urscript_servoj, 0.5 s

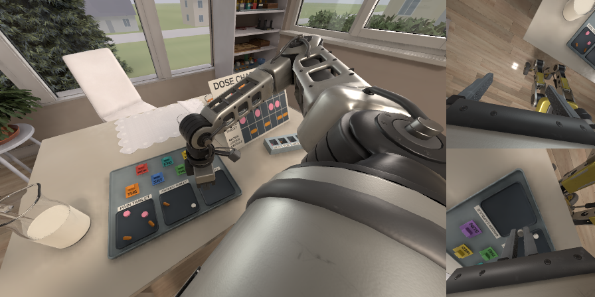R joints 98 59 -119 135 -102 72 21, 298 -206 824, 0 0 -100, -83 56 1, 13. L joints 35 127 -3 129 136 -96 28, 221 337 1108, 0 0 -100, 0 -100 0, 110. Torso joints 359. Base. Head -48 46. Camera 94 -60 1234, 47 -52 -72, -74 -67 0
servoj([1.7093, 1.0266, -2.0704, 2.3512, -1.7883, 1.2487, 0.3705]) # right
rq_move(225) # right
servoj([0.6105, 2.2198, -0.0591, 2.2465, 2.3815, -1.6764, 0.4925]) # left
rq_move(0) # left
set_torso([0.359])
set_base([0.000, 0.000, 0.0000])
set_head([-0.8395, 0.7997])

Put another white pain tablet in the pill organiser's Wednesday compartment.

servoj([1.7588, 1.5863, -2.0948, 2.3831, -1.8149, 1.3500, -0.1457]) # right
rq_move(230) # right
servoj([0.6103, 2.2197, -0.0594, 2.2475, 2.3804, -1.6755, 0.4931]) # left
set_base([0.000, 0.000, -0.0003])
